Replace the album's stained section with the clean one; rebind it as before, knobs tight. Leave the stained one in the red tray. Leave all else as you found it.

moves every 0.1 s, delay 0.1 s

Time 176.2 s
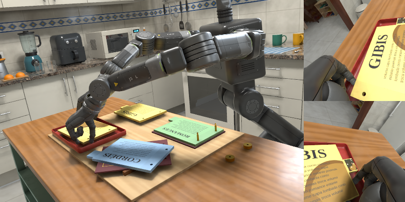C517 R419592511492598481400493503021t514523624i515573626m507544566r490541559l478541553e486525587 L427593458497599515600503497020t514478624i514432626m506456566r490458559l478459553e528526438

hold
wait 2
Rt501502500i500497500 L500499503t502497500i501502500
Rt499500500i500501500 Lt499500500i500499500
R501498500t500499500 Lt500501500
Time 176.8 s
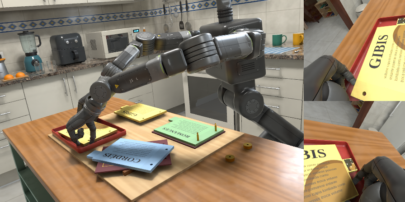C517 R419593511492598481400492503020t515523624i515572626m507544566r490541559l478541553e486526587 L427594458497599514600503497020t515478624i515432626m506456566r490458559l478459553e528527438

R501498500t501498500i501502500 Lt500502500i500499500
Rt501497500i501502500 Lt501503500i500498500
Rt501497500i500503500 L501499501500500500500t501503500i500497500
Rt500495500i500504500m500500503r500500502l500500502 Lt501508500i500492500m500500502r500500502l500500502
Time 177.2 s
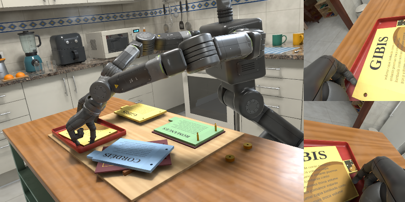C517 R419593511492598480400492503025t515520624i515576626m507544566r490541559l478541553e486526587 L427593458497599515600503497023t514480624i515429626m506456566r490458559l478459553e528527438

Rm500500505r500499504l500499504 Lt501508500m500501505r500502503l501502503
Rm500500506r500499505 Lt501507500m500500506r500502504l501502503
Rm500500505r500499503l501499503 Lt501505500m500500505r500502503l501501503
Rr500500502l501499502 Lm500500503r500500502l500500502
